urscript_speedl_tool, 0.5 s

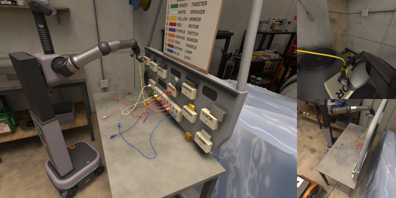R -35 364 1357, 73 68 -1, -39 42 82, 4, tips 16 27 91, 16 49 92, 6 38 52, -8 36 46. Base. Camera 673, 1 48 88, 100 -3 0

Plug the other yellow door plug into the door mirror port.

speedl(in_tool([-0.010, -0.003, 0.009, 0.00, 0.00, 0.00]), a=5)
rq_move(255)
set_thumb([0.004, 0.001, -0.001])
set_index([0.000, 0.000, 0.004])
set_middle([0.000, 0.000, 0.000])
set_ring([0.000, 0.000, 0.000])
set_base([0.000, 0.000, 0.000])
